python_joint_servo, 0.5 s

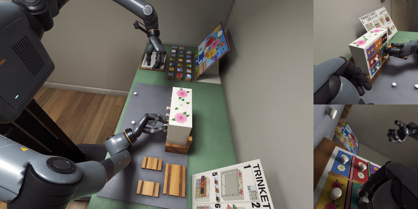R joints 68 32 -125 82 -61 -78 85, 571 2 142, 100 -3 -3, 4 94 34, 7, tips 16 36 123, 25 60 125, 6 58 124, -14 43 56. L joints 68 96 -83 105 142 -47 -34, 502 303 239, -27 -32 -91, -76 65 0, 25, tips 17 -26 123, 25 -67 125, 6 -67 124, -13 -40 66. Torso joints 747. Base. Camera 546 -357 719, -1 64 -77, 100 4 2
right.servo_j([1.187, 0.562, -2.186, 1.435, -1.065, -1.360, 1.477])
right.gripper.move(0.007)
right.move_thumb(0.016, 0.036, 0.123)
right.move_index(0.025, 0.060, 0.125)
right.move_middle(0.006, 0.058, 0.124)
right.move_ring(-0.014, 0.043, 0.056)
left.servo_j([1.195, 1.673, -1.442, 1.830, 2.485, -0.824, -0.595])
left.gripper.move(0.025)
left.move_thumb(0.017, -0.026, 0.123)
left.move_index(0.025, -0.067, 0.125)
left.move_middle(0.006, -0.067, 0.124)
left.move_ring(-0.013, -0.040, 0.066)
torso.move(0.747)
base.move(0.000, 0.000, 0.000)

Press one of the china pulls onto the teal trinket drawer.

right.servo_j([1.184, 0.562, -2.186, 1.437, -1.067, -1.362, 1.474])
right.gripper.move(0.000)
right.move_thumb(0.020, 0.058, 0.115)
right.move_index(0.024, 0.045, 0.119)
right.move_middle(0.006, 0.048, 0.119)
right.move_ring(-0.013, 0.043, 0.056)
left.servo_j([1.195, 1.674, -1.442, 1.831, 2.485, -0.823, -0.595])
